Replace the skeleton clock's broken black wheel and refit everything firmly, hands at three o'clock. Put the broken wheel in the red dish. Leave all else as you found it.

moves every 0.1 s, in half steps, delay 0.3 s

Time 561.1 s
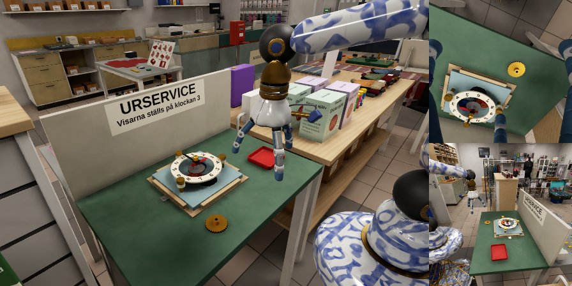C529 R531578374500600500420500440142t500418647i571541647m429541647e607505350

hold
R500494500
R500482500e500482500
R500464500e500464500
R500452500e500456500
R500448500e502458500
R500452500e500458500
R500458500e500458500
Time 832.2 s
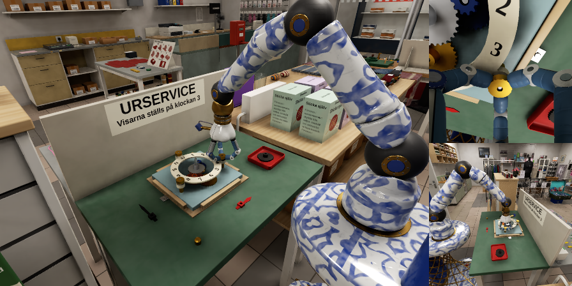C529 R504620435498600499584502554019t500481631i515508631m485509631e548507390

R500502502500612500500
R500502502500606500500
R500500502500568500500
hold
R501502504500504500500
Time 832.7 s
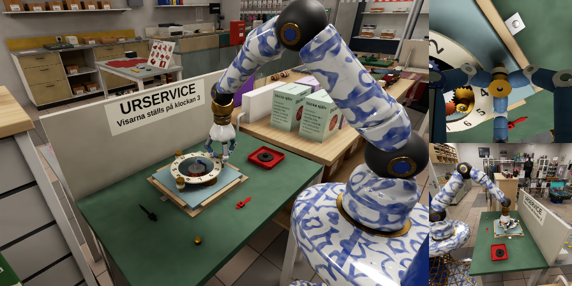C529 R504620435498600500589502455019t500481631i515508631m485509631e542509383

hold
R500500500t500505497i492495495m508495495
R500500502500494498500t500502499i497498499m503498499
R501502504500486498500t500499500i500500501m499500500
R501502504500472498500t500499500i501500500m499501500
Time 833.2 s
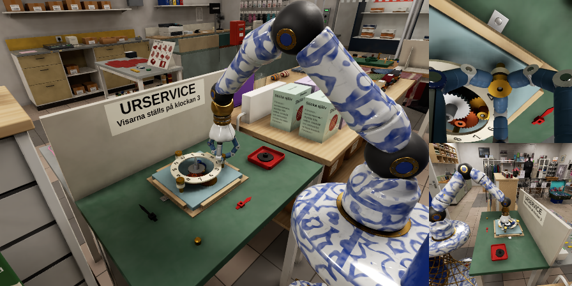C529 R504620435498600500572502430019t500481631i515508631m485509631e540510381

R500502502500452498500t500498500i502500500m499501500
R500502502498420500500t500497500i502501499m499501500
R500500502498396500500t500494500i506503499m496503499
R502498500500384500500t500495501i507504500m494504500
R500500498500382500500i505503501m495503501
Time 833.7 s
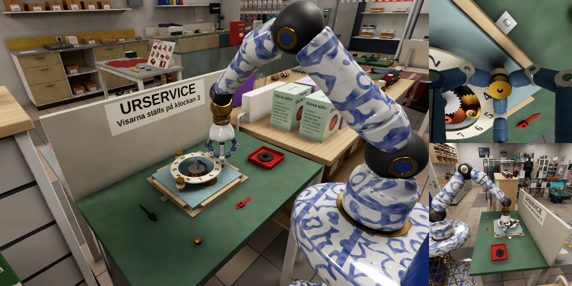C529 R504620435500600500588500453024t500479631i517510632m483510632e541510382

R500500500498380500500t500498501
R500500500498382500500
R500500500500382500500
R500500500500382500500
R500500500498382500500
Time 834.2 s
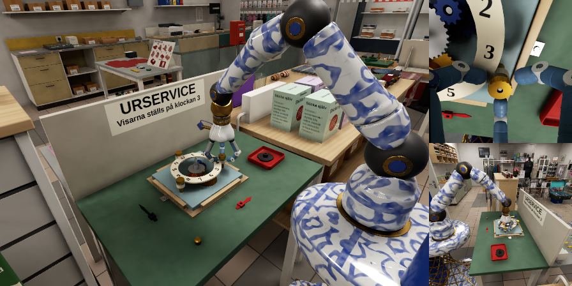C529 R504620435499600499583501556037t500473633i523513632m477513632e547508389

R500500500498382500500
R500500500498382502500
R502500500500382502500
R502500500500382500500
R500500498500380500500
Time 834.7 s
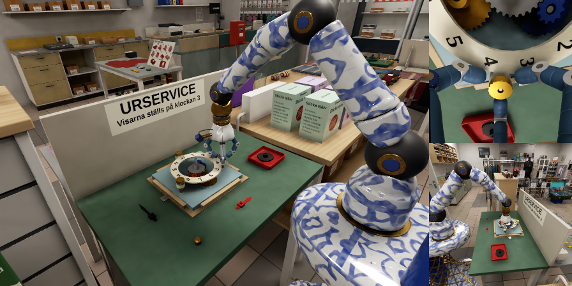C529 R504620435500600500487500599038t500473633i523513632m477513632e552507396

R500500500500382500500
R500498500498382500500
R500498500498382500500
R500500500500382502500
R500500500500382502500
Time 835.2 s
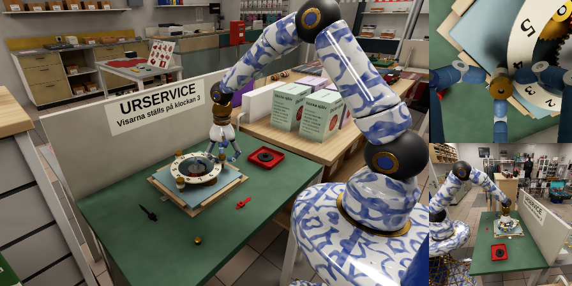C529 R504620435499600500406499533038t500473633i523513632m477513632e558507403

R500500498500382502500
R500500500500382502500
R500500500500382500500
R500500500500382500500e525518535
R500500500500380502500
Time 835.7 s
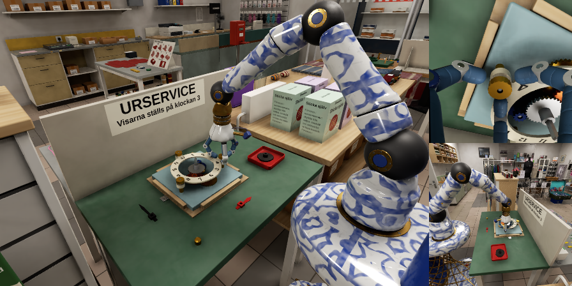C529 R504620435499600500428499431038t500473633i523513632m477513632e564509410

R500500500500382502500
R500500498500382502500
R500500498500382502500
R502500500500390502500
R500500500500430502500
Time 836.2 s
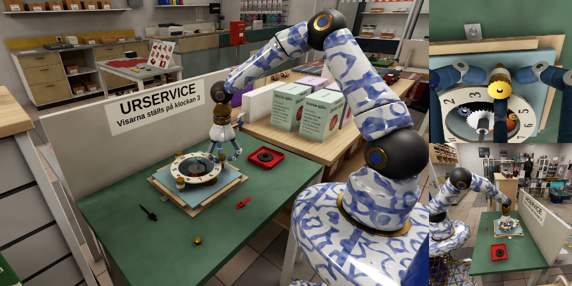C529 R504620435499600500530500404038t500473633i523513632m477513632e570514419

R500500500500474500500
hold
hold
R500498500t500504500i498499500m502499500
R498494500500496502500t500507500i496498500m504498500
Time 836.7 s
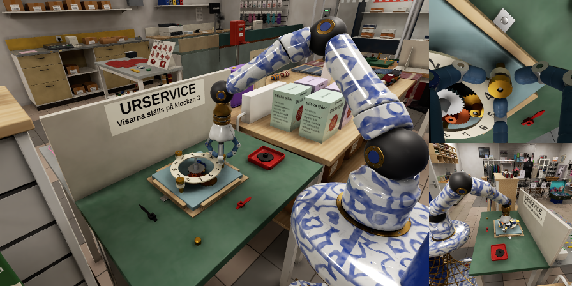C529 R504620435499600500581500442038t500473633i523513632m477513632e574518424

R498492502500492502500t500506500
R500494502500494500500t500504500i496498500m504498500
Rt500503500i496498500m504498500
Rt500498500i499500500m501500500
R500500500500506500500t500502498i495497497m505497497
R500500500500544500500t500507495i489494493m511493493
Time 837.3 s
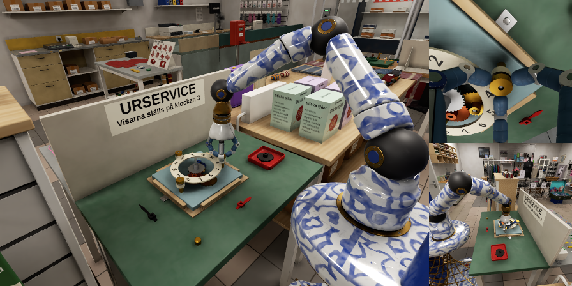C529 R504619436499600500583501445028t500480633i519511632m481511632e574518424

R500498500500586498500t500512493i484491489m516490489
R500498500500604498500t500511493i485491489m515491488
R500498500498608500500m515491489
R500498500498608500500t500510494i485492490m514491490
R500496500500608498500m513492491
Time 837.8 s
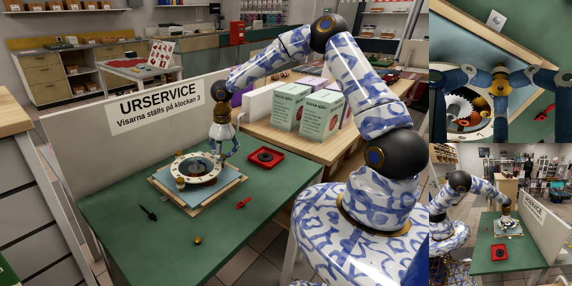C529 R504619436499600500562500421020t500482631i516509631m485509631e573516421

R500498500500608498500t500509495i487493491m512492491
R502498500498610498500t500508495i488494492m511493492
R502498500498610498500t500507496i489495493m509494493
R500498500500608498500t500506497i490496494m508494494
R500498500500608498500t500505497i491496494m507495495
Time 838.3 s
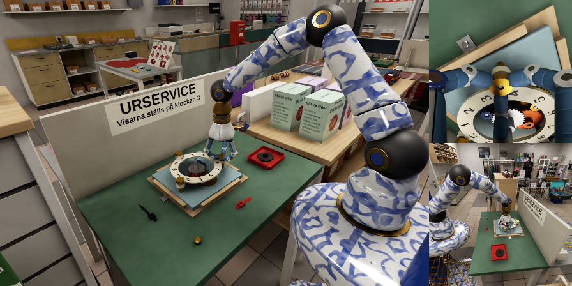C529 R504619436499600500467499406020t500482631i516508631m485509631e567511414

R500498500500608498500i491496495
R500498500500608498500i492497495
R502498500500608500500t500505497
R500498500500610500500
R500496500500610500500
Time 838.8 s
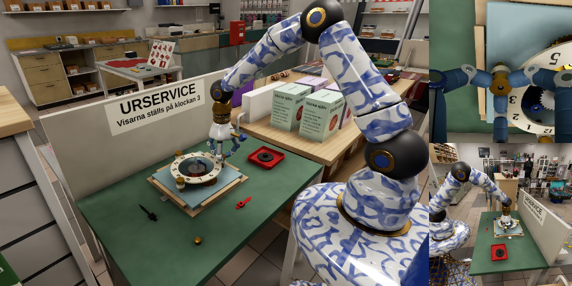C529 R504619436499600499405499469020t500482632i516509631m485509631e561508407

R500496500500608498500
R500498500500608498500
R500498500500608500500m506496496
R500496500500608500500
R500496500500608500500
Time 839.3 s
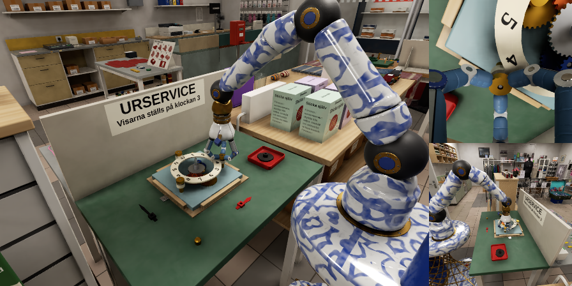C529 R504619436499600499430500572020t500482632i516509631m485509631e556507400

R500496502500608500500
R500496502500608500500
R500496502500608498500
R500496500500608498500t500505497i494497496
R500496500502608500500
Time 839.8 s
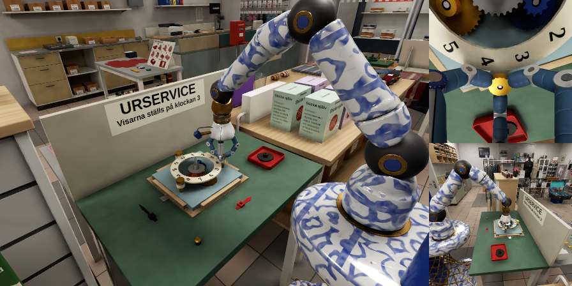C529 R504619435499600499514501599020t500482632i515509631m484509632e551506394

R500496500502608500500
R500496502500610500500t500504497
R500496502500608500500i495497496m507497495
R500496500500608500500
R502496500500608500500
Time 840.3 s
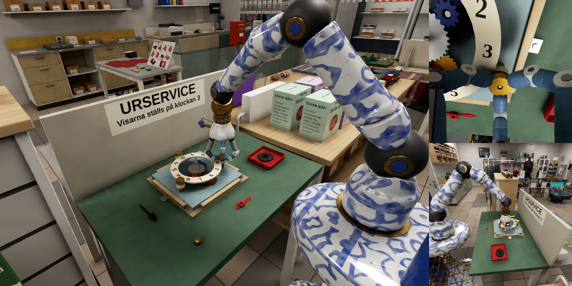C529 R504619435499600499591502541020t500481632i515509631m484509632e546507387

R502496500500602500500
R502494500500564500500t500505497i493497495m507495495
R502494500500524500500
hold
Rm508496495
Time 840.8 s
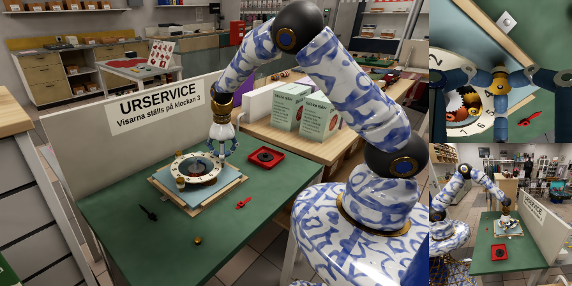C529 R504619435498600499584501445021t500481632i516509631m484509632e540510380

R502496500500498498500t500504497i495497497m506497496
R502496500500494498500t500501499i498499499m502499499
R500496500500486498500t500499500i501500500m499500500
R500496500500472500500t500499500i501501500m499501500
R500498500500452500500t500498500i502501500m499501500
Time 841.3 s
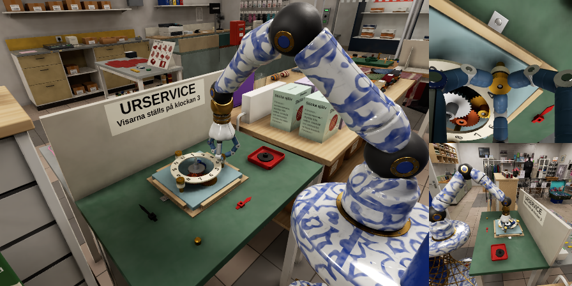C529 R504619435498600500571501430020t500481632i515509631m484509632e539510380

R502498500500422500500t500498500i502501500m498501500
R502500500498396500500t500494500i505503500m495503500
R500500500498384500500i506503500m495503500
R500500500500382500500t500496500
R500500500500382500500i503501501m498502500
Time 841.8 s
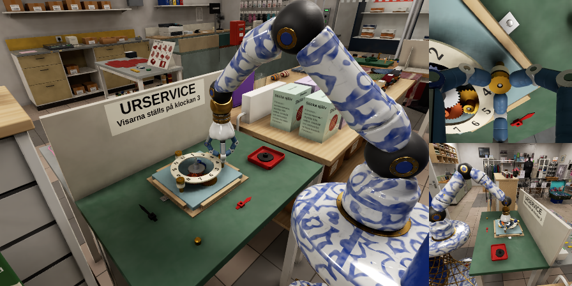C529 R504619435499600500588500453025t500479632i517510632m483510632e541509382

R500500500498380500500
R500500500498380500500
R500500500498382500500m499500500
R500500500500382500500
R500500500500382500500
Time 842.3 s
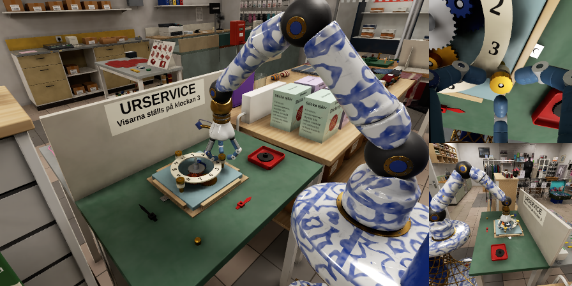C529 R504619435500600500576501565037t500473632i523513632m477513632e547507389

R500500500498382500500
R500500500498382500500
R500500500498382502500
R500498500498382502500
R502498500498382500500
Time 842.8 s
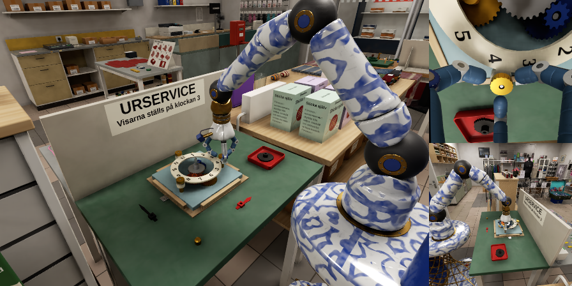C529 R504619435500600500476500597038t500473632i524513633m477514632e552506395

R502500500500380500500
R500500500500382502500
R500500498500382502500
R500500498500382500500
R500500500500382500500
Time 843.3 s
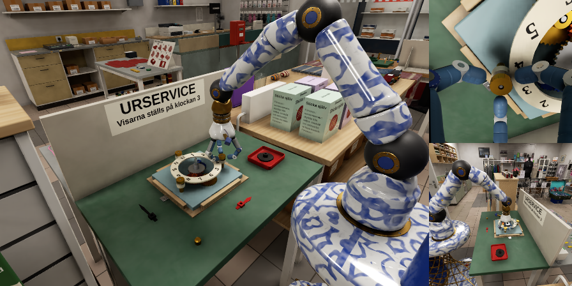C529 R504618435500600500402500522038t500473632i524513633m477513632e558507402

R500500500498382500500
R500500500498382502500
R500498500500380502500
R500498500500382502500
R500500500500382502500
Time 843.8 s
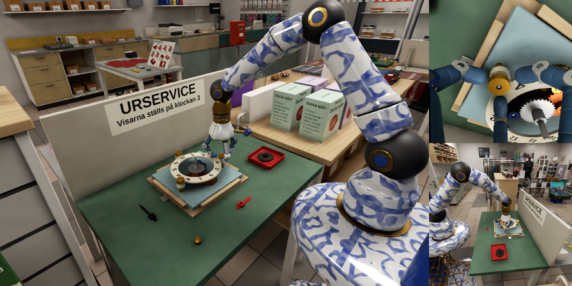C529 R504618435500600499436499423038t500473632i524513633m477513632e564509410

R500500500500382502500
R500500498500382502500
R500500500500388502500
R500500500500430502500
R502500500500476500500
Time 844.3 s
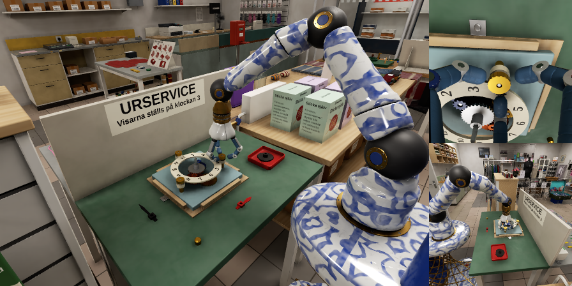C529 R504618435499600499540500408038t500473632i524513633m477513632e570513417

hold
R500500500500500500500
hold
Rt500503500i497499500m502499500
R498502502500496500500t500505500i496498500m504498500
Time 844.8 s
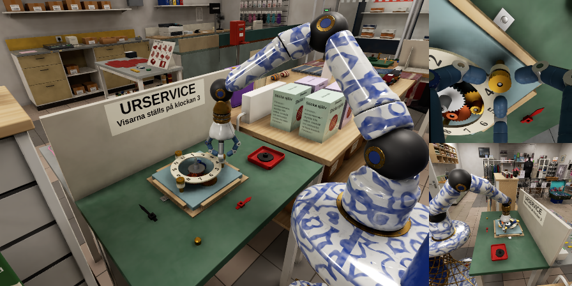C529 R504618435499600500581500442038t500473632i524513633m477513632e573515421

R499504504500492500500i496498500
R499502504500494500500t500503500i496498500m504498500
R500500502t500503500i496498500m504498500
Ri496498500m504498500
R500500500500506500500t500503500m503498500
R500500500500544500500t500500499i496498498m503498498
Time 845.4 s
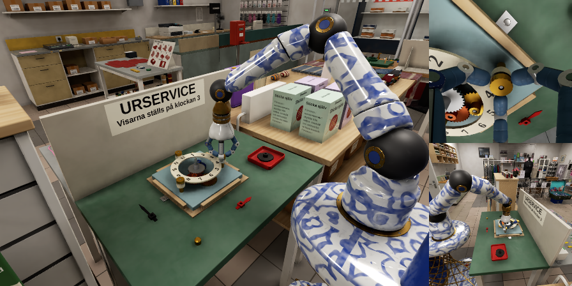C529 R504619436499600500584500445028t500478632i519511633m481511632e572516422

R500500500500586500500t500504496i491494493m509495493
R500498500500604498500t500509494i485491489m515491489
R498498500500608498500t500510494i485492488m515491489
R500496500500610498500
R500496500500608500500i485493489m513492490
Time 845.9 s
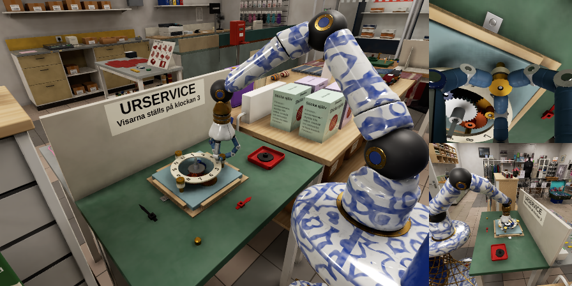C529 R504619436499600500554500416021t500481631i516508631m485510631e571514419

R500498502500608498500t500508495i486494490m512492491
R500498500500608498500t500507496i487494491m511493492
R500496500500608498500
R500496500500608500500t500506496i488495492m510493493
R500496502500608500500
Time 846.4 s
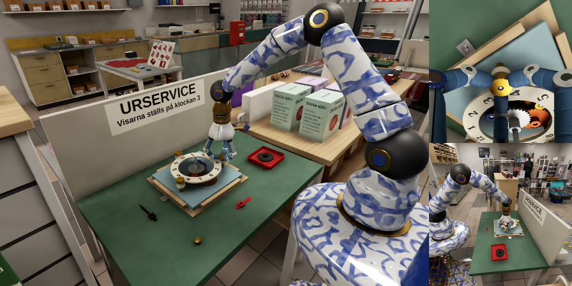C529 R504619436499600500467499406020t500482631i516508631m485509631e565510412

R500496502500610498500i489496493m509494494
R500496500500610498500t500505497
R500496500500608500500m508495494
R500496500500608500500
R500496502500608498500
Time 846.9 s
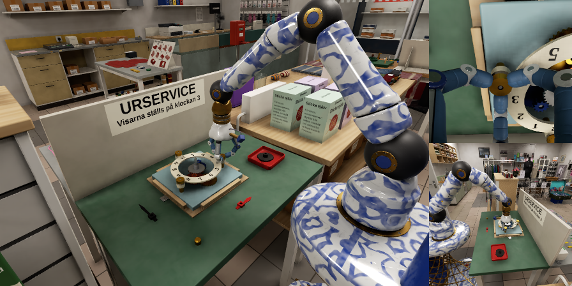C529 R504619436499600500401499488020t500481631i516508632m485509631e560508405

R500496502500608498500
R500496500500608500500
R500496500500608500500
R500496500500608500500i490497494m508496495
R500496502500608500500
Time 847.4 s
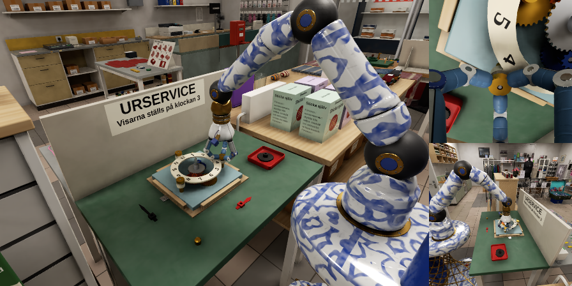C529 R504619436500600499437500578020t500481631i515508631m485509631e554507398

R500496502500608500500
R500496502500608498500
R500496500502608498500
R500496500502608500500i492496495
R500494502502608500500
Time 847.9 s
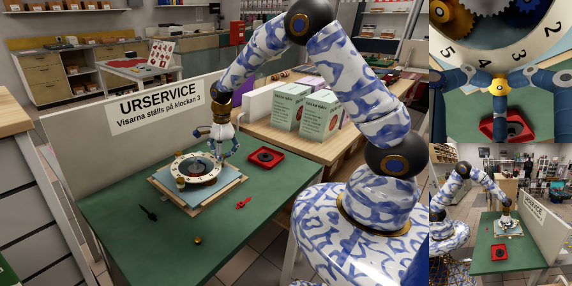C529 R504619436499600499523501597020t500481631i515508631m484509631e549507392

R500494502500608500500t500505497
R500496502500610500500i493497495
R500496500500608500500t500504497m508496495
R500494500500608500500
R500494502500608500500i494497495m507496495
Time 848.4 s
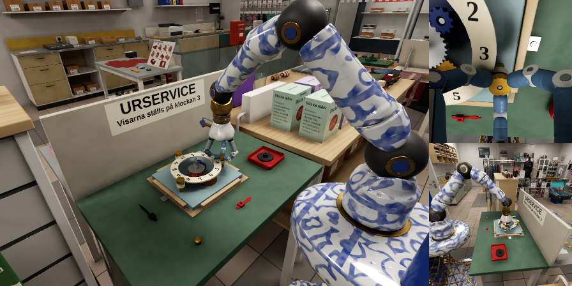C529 R504619436499600499597501523020t500481631i515508632m484509632e544508386

R500496500500602498500t500503498
R500496500500564498500i493497495
Rt500503498i492497494m508494493
Rt500504498i490496494m509493493
R500500500500500500500
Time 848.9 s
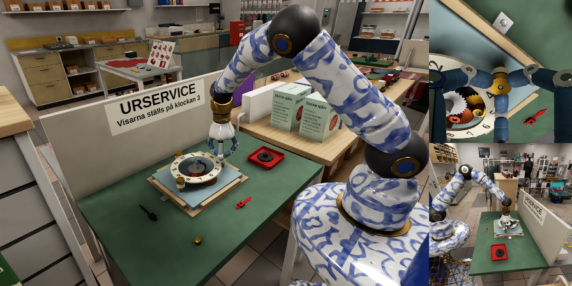C529 R504619436499600499575500433020t500482630i516508632m484511632e538511379

Ri490496493m509493492
hold
R500500500500498498500t500503498i492497495m507494494
R500500500500492498500t500501500i497499499m503498499
R500498500500486498500t500499500i501500500m500500501
R502500500500470498500t500498500i501501500m499501500
